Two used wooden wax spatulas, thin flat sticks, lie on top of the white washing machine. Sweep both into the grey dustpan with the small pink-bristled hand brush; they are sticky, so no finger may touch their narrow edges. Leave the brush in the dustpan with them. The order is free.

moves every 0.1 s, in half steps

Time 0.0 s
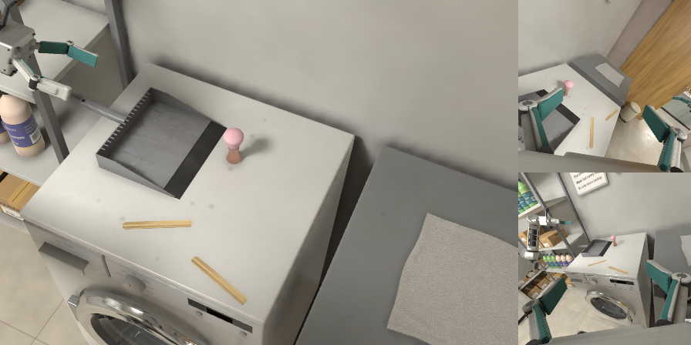C551 R490704312492528596599512505144e475746194 L424694457593531480492466406144e330737425

hold
R500504500 L500504500
R500514500e506500483 L500514500e487504498
R502530501e510506474 L502528501e480514500
R502544501499500502500e516518470 L502544501499500502500e478526500
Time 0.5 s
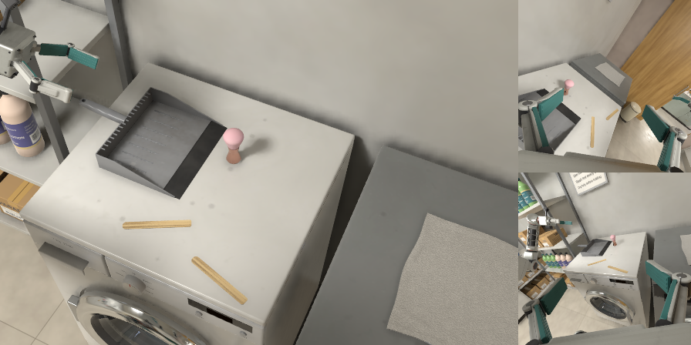C551 R490705312492528596599512505144e476746192 L424695457593531480492466406144e329738425

R502558501e513532473 L504556502e481538498
R502568501e508540473 L502570501e482546491
R500566500e508544477 L502566501e486548493
R503560499e511546485 L500560500499500502500e491546496
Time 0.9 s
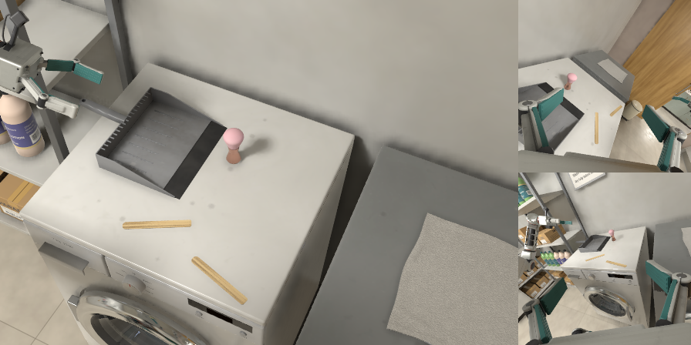C551 R490717313491528595599513505144e478752188 L424707457593532480492465407144e325745424

R502554501499500502500e516546490 L502554501e496544498
R502556501e515546492 L503554499e496544498
R500554500e515546492 L503554499e497546496
R500552500e517548492 L502552501e497544496
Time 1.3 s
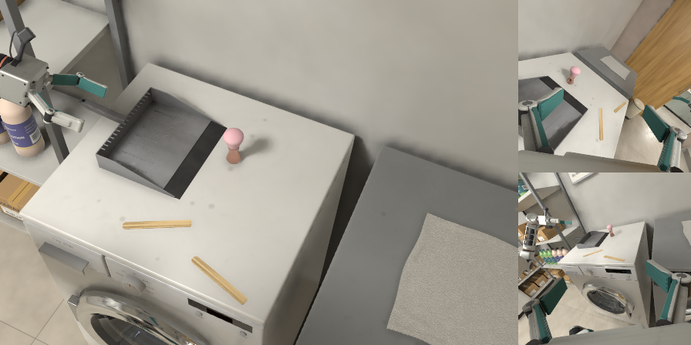C551 R490727313491529595599514505144e480760186 L425717457592533480492465407144e324753423

R502552501e519550493 L502550501e499544497
R500554500e519550493 L502554501e500544496
R500552500e520550494 L500552500e501546494
R500550500e520550494 L500552500e501544494
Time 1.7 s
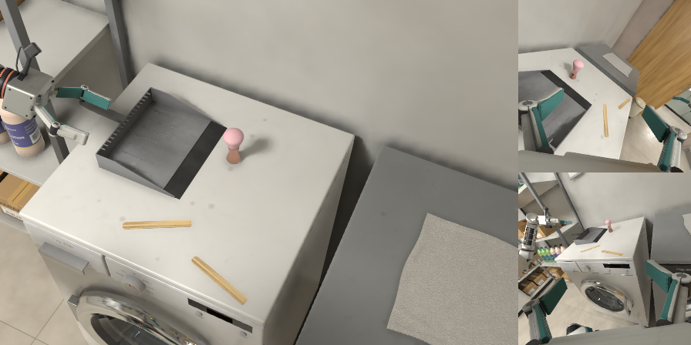C551 R490736313491529595599514505144e483769185 L425726458592533480492465407144e324761422

R504556502500500504500e520554496 L498546499e501542494
R509582504497500512500e508566497 L498548499e500542491
R512600503495500515500e501572498 L498544499e500540491
R512594503495500515500e504574502 L498536499501500498500e501538494
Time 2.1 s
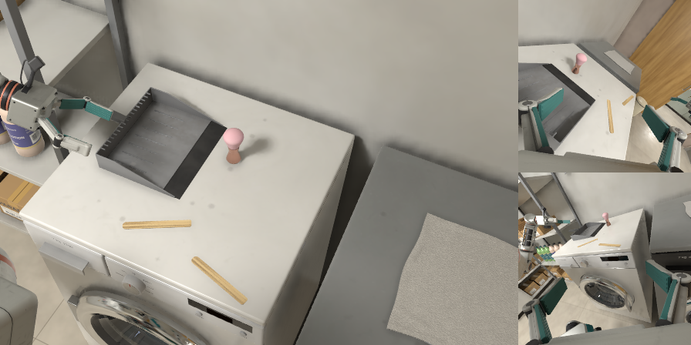C551 R492749313490530595598519504144e486779184 L425735458592533480493465407144e324768421

R507568503497500512500e509558504 L496520498502500496500e502530496
Re511534505 L496504498e499516497
L496496498
L496498498499502497500
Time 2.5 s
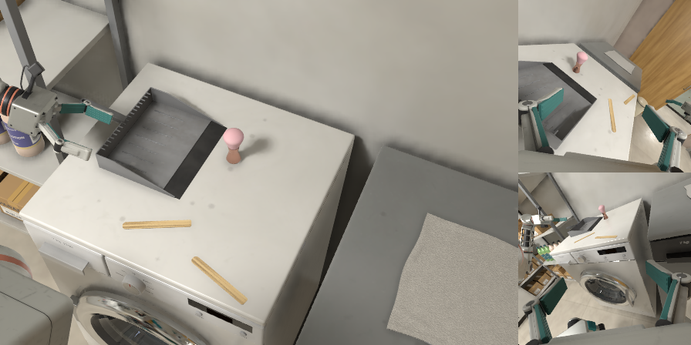C551 R493757314489531594597524504144e487787185 L424736457593531481492466406144e324772420

hold
L502506501
hold
L506502501501498503494
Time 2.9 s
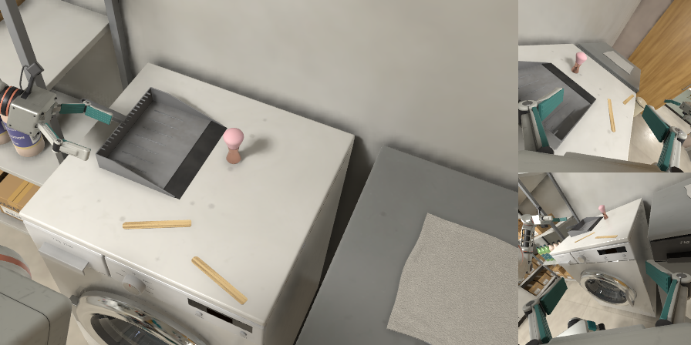C551 R492757314488531594597524504144e487787185 L424737457593530480491466406144e324772420

L522504504505494504500
L547506509509488509481
L577510514515482511500
L603512520519476516480
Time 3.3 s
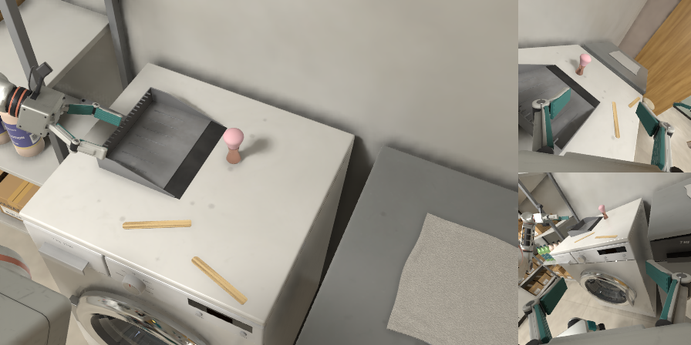C551 R492758314488531594597524504144e487787185 L431737459593535487498470405125e325770423

L624514523525472518500
L637514525526468521482
L641514525527466522500
L641516525526466521487
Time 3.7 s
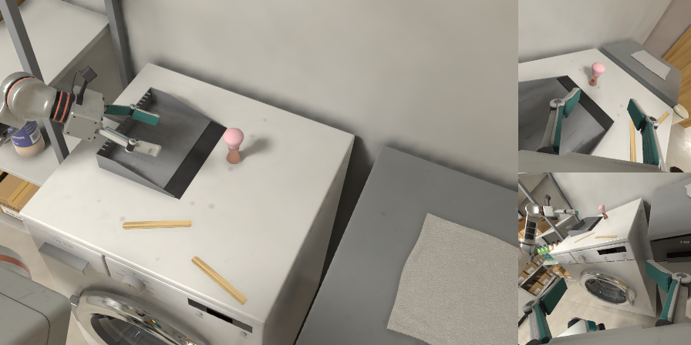C551 R492758314489531594597524504144e487787185 L453740463588547508518485403094e332759435

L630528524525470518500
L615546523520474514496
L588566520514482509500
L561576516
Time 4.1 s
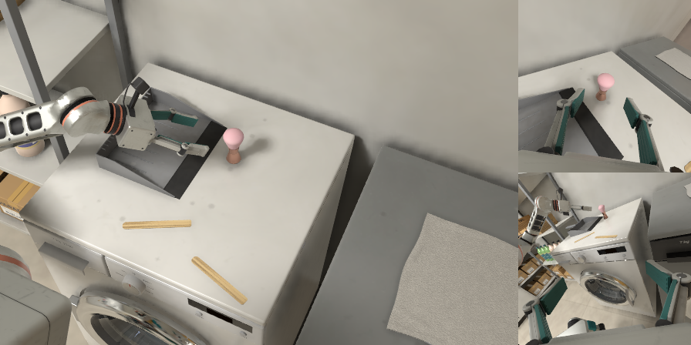C551 R493758314489531594597524504144e487787185 L474746467580553528533499406080e343743447

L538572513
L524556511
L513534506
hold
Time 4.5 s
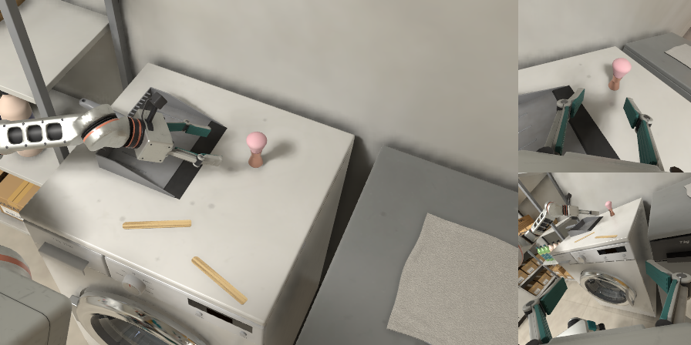C551 R493758313488531594597524504144e487787185 L479757469579553529535500406080e345742448

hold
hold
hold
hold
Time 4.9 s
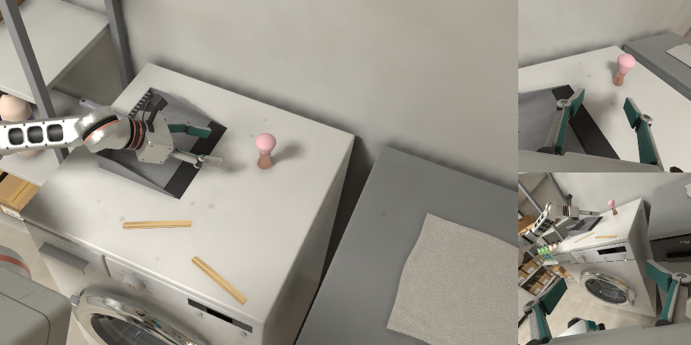C551 R493758314488531594597524504144e487787185 L479757469579553530535500406080e345742448

L509492491
L520482481
L532470469
L537466464
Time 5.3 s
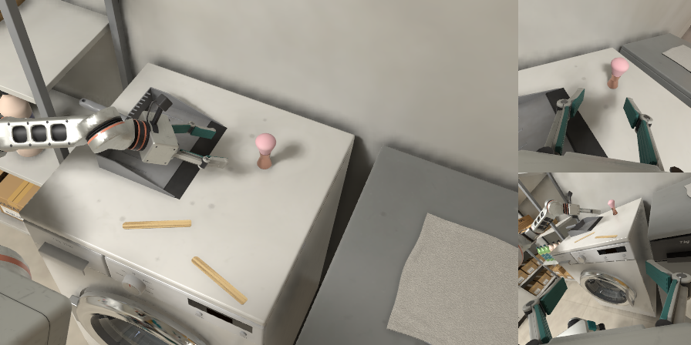C551 R492758314488531594597524504144e487787185 L483754466579553530535500406080e348739450

L534468465
L527476471
L515486483
hold
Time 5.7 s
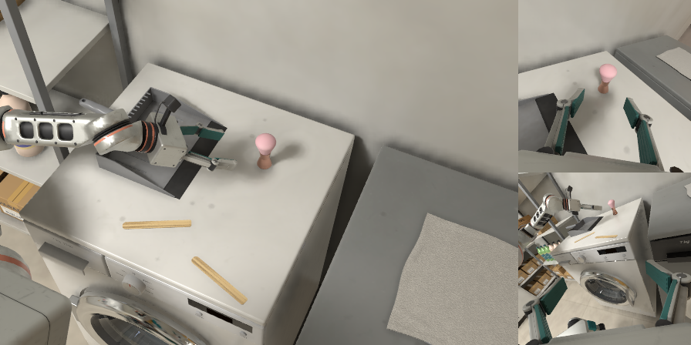C551 R492758314488531594597524504144e487787185 L487750461579553530535500406080e354733452

L501498498
hold
hold
L517510506500500500495
L534522512500500500491
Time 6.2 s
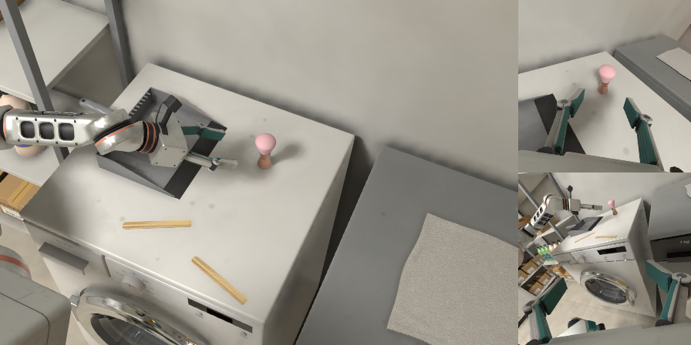C551 R492758313488531594597524504144e487787185 L489750462579553529535500406074e354733452

L551534518
L555538519500500500496
L557538520
L557538520500500500496
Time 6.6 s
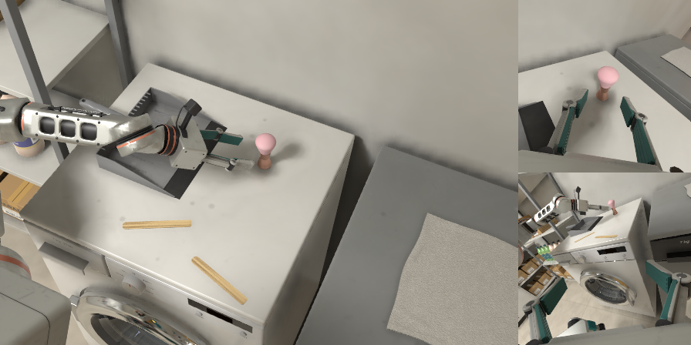C551 R492758314488531594597524504144e487787185 L498757465579553529535500406063e361726455

L557540520
L555538519
L551536519
L543530516500500500460e547484503
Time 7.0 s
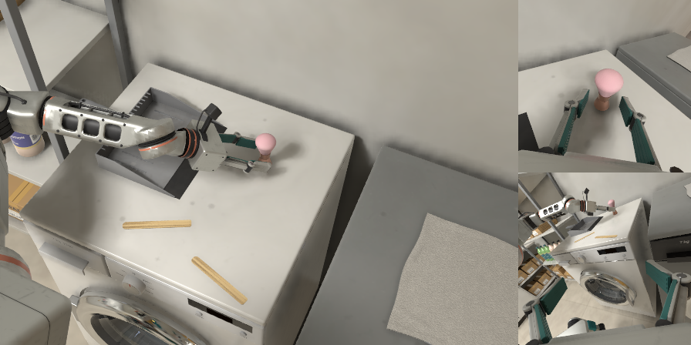C551 R493758314488531594597524504144e487787185 L508763469579554529535500406059e371719456

L528520511500500500460
L514510504500500500460
L504502502501500498472
L500502500
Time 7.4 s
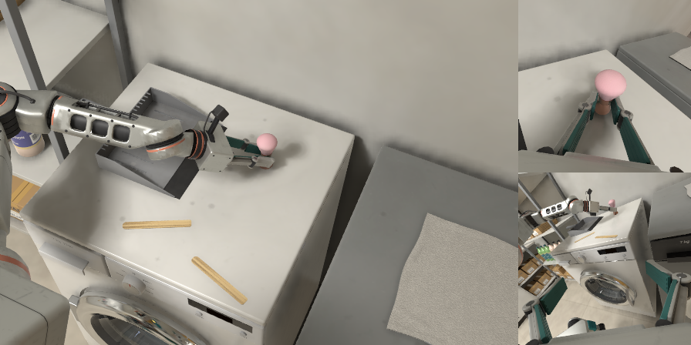C551 R492758313488531594597524504144e487787185 L510765470579553529535500406027e375718456

hold
L500500500499500502500
L500492500500504504500
L500482500498508510500
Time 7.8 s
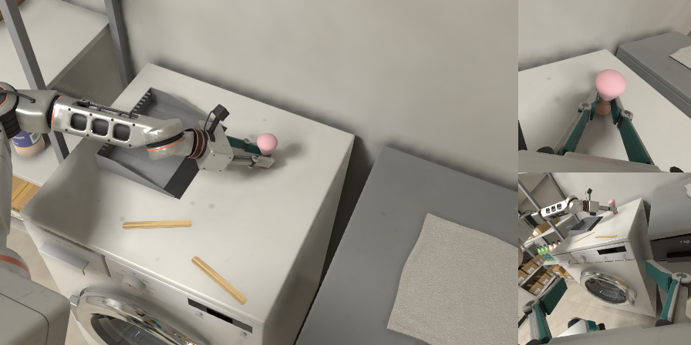C551 R493758314488531594597524504144e487787185 L510765470579555529534500406027e375718456

L500480500496518518500
L501482498492528527500e519474498
L502486496492538536500e539464496
L504488495494544541500
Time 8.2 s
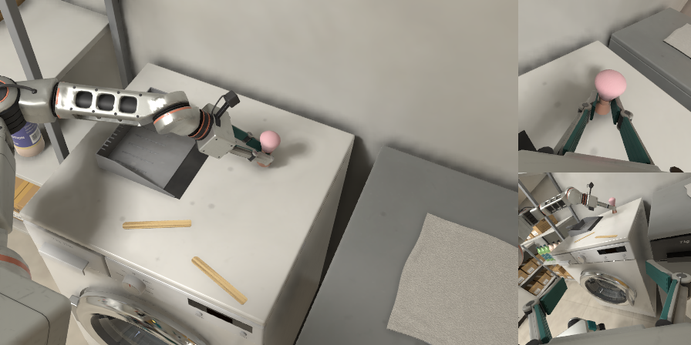C551 R492758313488531594597524504144e487787185 L510762470574566516521500402027e378714456

L504484491495544538500
L502486490496538531500
L502494492499524521500
hold
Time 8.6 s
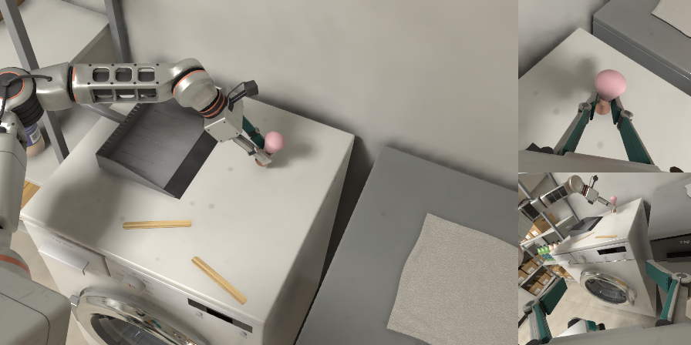C551 R493758314488531594597524504144e487787185 L511760469560580498498500400027e388707455

hold
hold
hold
L498502499499504502500
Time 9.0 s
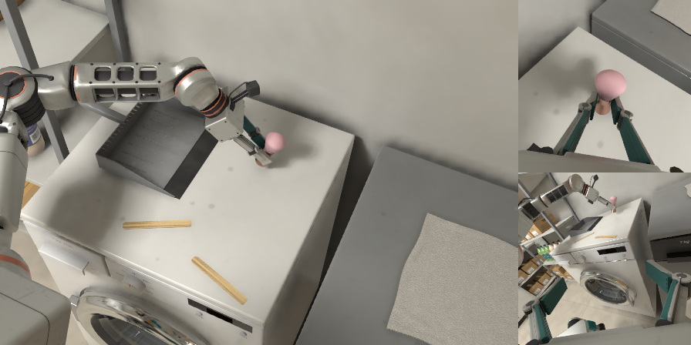C551 R493758314488531594597524504144e487787185 L511760469559580498497500400027e389706454

L494504493500514513500
L490506484503528526500
L487508472508546544500
R501500498 L482510463516560556500
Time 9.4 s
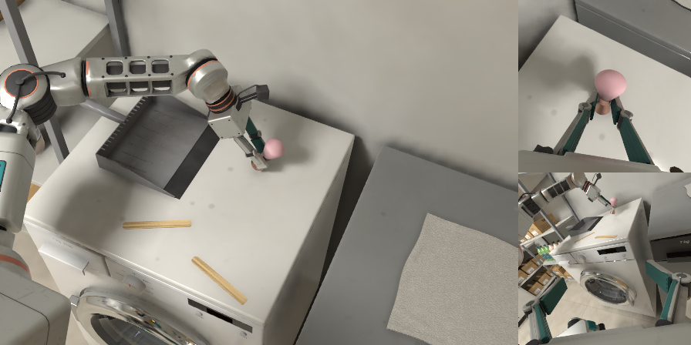C551 R492758314488531594597524504144e487787185 L509761466544589490478500402027e396702453

L479510459522568561500
L478512458528570562500
L475512459536570559500e619450430
L477512460542570557500e601464433
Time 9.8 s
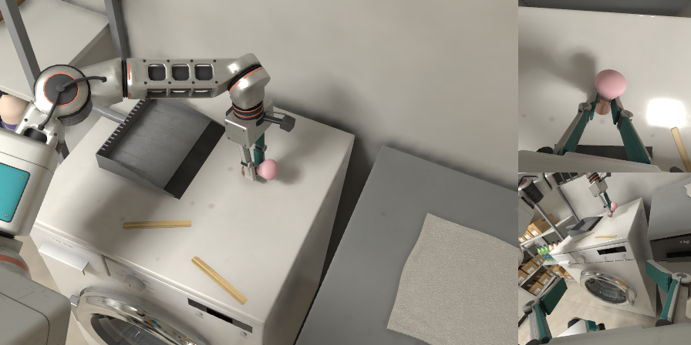C551 R493758313488531594597524504144e487787184 L505763458506600496440501420027e418692443

L476510462549572552500e577476446
L477510465551570546500e553492463
L480508468551566537500e535498477
L486508473548558529500e523508489
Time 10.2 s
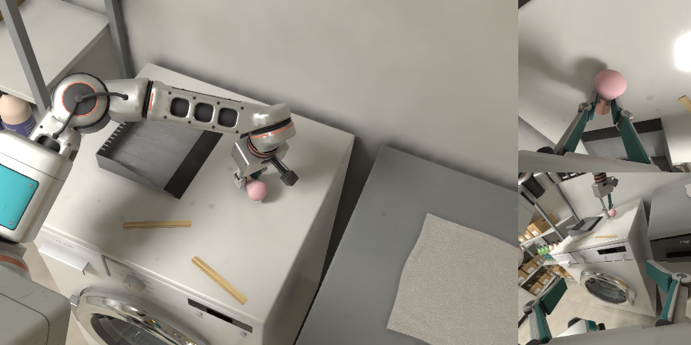C551 R493758313488531594597524504144e487787184 L501765452484594529413500452027e428690436

L492512481535540519500e512506494
L496516489520524509500
L497518496
L500514500502504501525
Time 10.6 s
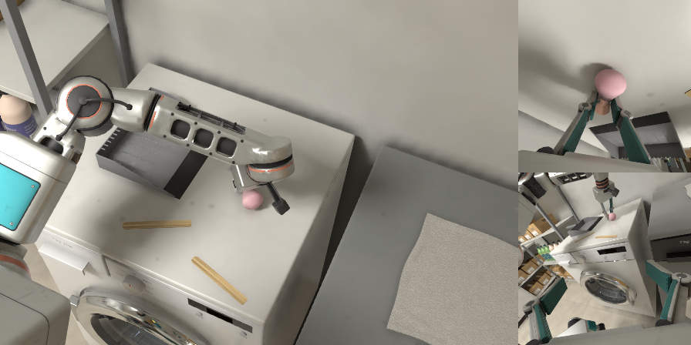C551 R493758313488531594597524504144e487787184 L501767450484589543406500465027e430691435

L500510500
hold
hold
hold
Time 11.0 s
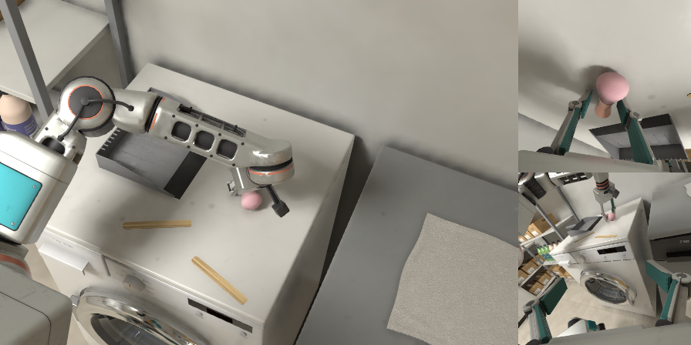C551 R493758313488531594597524504144e487787184 L501768450484589543406499465052e431691435

hold
L500500500498498499500
L499500502485498495500
L498498504469500490500
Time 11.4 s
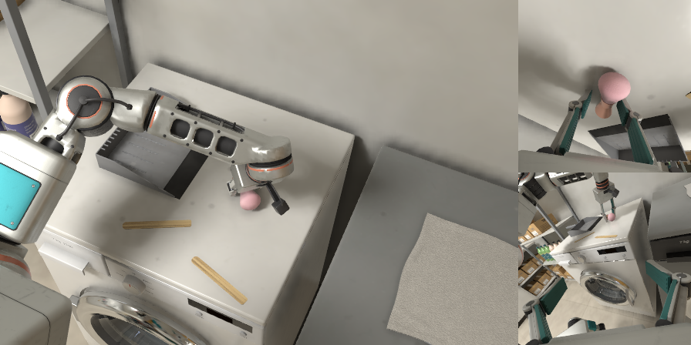C551 R493758313488531594597524504144e487787185 L501768450484590541406499465052e430691436

L497496505451500481500
L497498505438500477500e432546559
L497500505431500474500
L499500506428500475500
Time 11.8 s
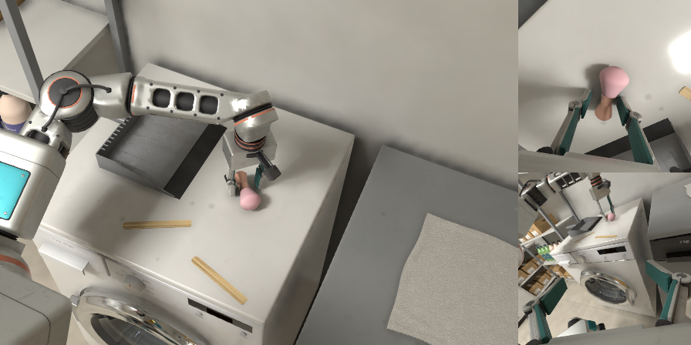C551 R493758313488531594597524504144e487787184 L500768451498600504406499465052e419698444

L499500506426500474500
L500500504426498474500
L497504505429498473500e470570530
L497504505432498475500
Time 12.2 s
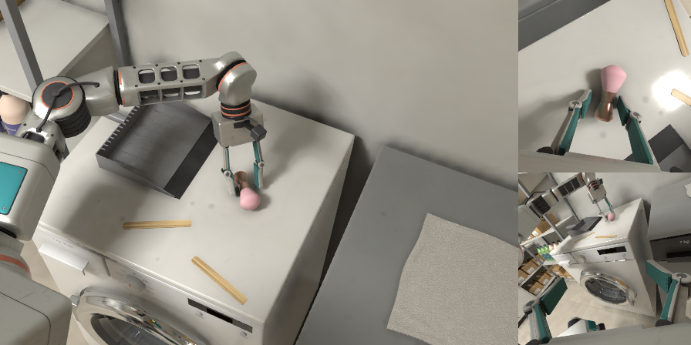C551 R493758313488531594597524504144e487787185 L500768452514591461406499465052e412708451

L498502504442500477500
L499502502455500483500
L501502503474500490500
hold
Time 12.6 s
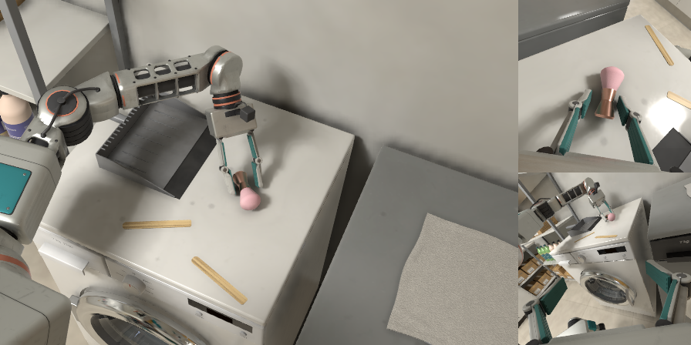C551 R493758313488531594597524504144e487787184 L500768453522577440406500465052e411716452

hold
hold
hold
hold
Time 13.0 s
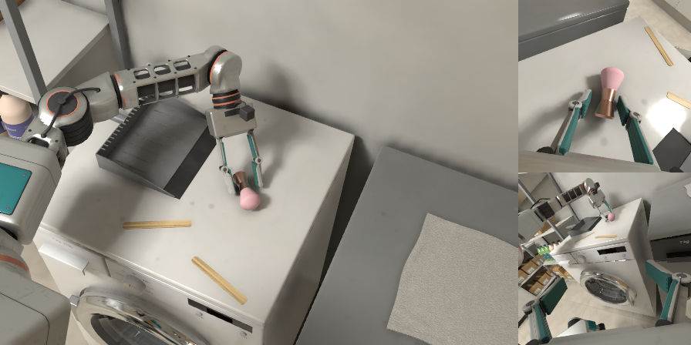C551 R493758313488531594597524504144e487787184 L500768453522577440406500465052e411717452

hold
R500500500 L500500500500500500460
L500500500500500500460
L500500500500500500460
L500500500500500500460
